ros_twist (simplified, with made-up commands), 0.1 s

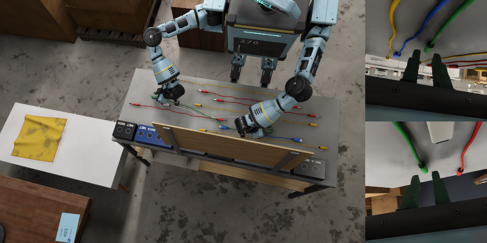R 394 -540 33, -8 -76 -64, 100 -9 -1, 22. L 470 145 29, -27 72 -64, -94 -33 2, 22. Base. Camera 1006 -46 1441, -32 -19 -93, -24 96 -11

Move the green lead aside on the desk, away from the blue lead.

right_twist: {linear: {x: 0.001, y: -0.002, z: -0.034}, angular: {x: 0.00, y: 0.00, z: 0.00}}
right_gripper: {position: 0.022}
left_twist: {linear: {x: 0.000, y: 0.000, z: -0.034}, angular: {x: 0.00, y: 0.00, z: 0.00}}
left_gripper: {position: 0.022}
cmd_vel: {linear: {x: 0.000, y: 0.000}, angular: {z: 0.00}}
